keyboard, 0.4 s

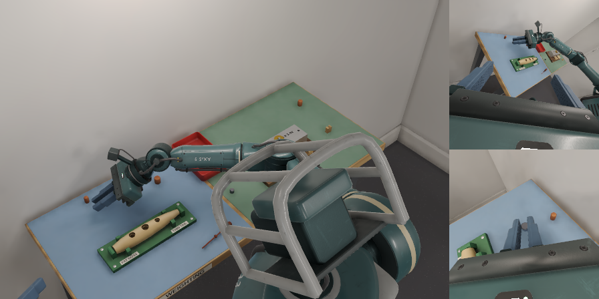R -327 1028 856, -79 56 -24, -29 0 96, 13. L -387 840 494, 25 38 89, 91 -41 -8, 110. Base. Camera 1087, 0 70 72, 100 0 0

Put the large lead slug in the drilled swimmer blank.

R> d79 r20 s38 q12 x13
